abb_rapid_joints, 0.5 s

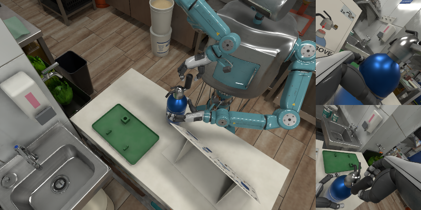R joints 149 18 -119 116 111 -100 146, 390 -164 324, 5 -7 -100, 38 -92 9, 40, tips 14 19 124, 24 74 125, 6 74 126. L joints 56 15 -83 88 37 -2 102, 428 -185 137, -33 -94 -12, -94 33 1, 96, tips 15 21 118, 21 -114 119, 4 -112 122. Torso joints 351. Camera 1001 -14 1030, -50 -24 -83, -46 89 2
T_ROB_R: MoveAbsJ [149.3,17.8,-118.7,116.3,110.8,-100.2,145.6], vmax, fine, tool0;
T_ROB_R: g_MoveTo 39.7;
T_ROB_R: Set_thumb [13.7,19.3,123.8];
T_ROB_R: Set_index [24.0,74.3,125.3];
T_ROB_R: Set_middle [6.0,73.7,125.5];
T_ROB_L: MoveAbsJ [56.4,14.8,-82.5,88.2,36.9,-1.7,101.9], vmax, fine, tool0;
T_ROB_L: g_MoveTo 96.0;
T_ROB_L: Set_thumb [15.4,20.8,118.4];
T_ROB_L: Set_index [21.2,-114.0,119.0];
T_ROB_L: Set_middle [4.4,-112.1,122.2];
Set_torso [351.4];

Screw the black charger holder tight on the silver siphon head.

T_ROB_R: MoveAbsJ [153.4,20.8,-116.2,115.0,112.5,-104.1,140.5], vmax, fine, tool0;
T_ROB_R: g_MoveTo 57.8;
T_ROB_R: Set_thumb [15.4,9.6,124.6];
T_ROB_R: Set_index [23.8,84.1,125.3];
T_ROB_R: Set_middle [6.3,84.0,125.6];
T_ROB_L: MoveAbsJ [61.3,19.8,-82.1,95.0,40.1,-4.6,104.0], vmax, fine, tool0;
T_ROB_L: g_MoveTo 95.6;
T_ROB_L: Set_thumb [13.4,25.1,115.4];
T_ROB_L: Set_index [21.1,-118.3,115.6];
T_ROB_L: Set_middle [4.4,-119.6,116.8];
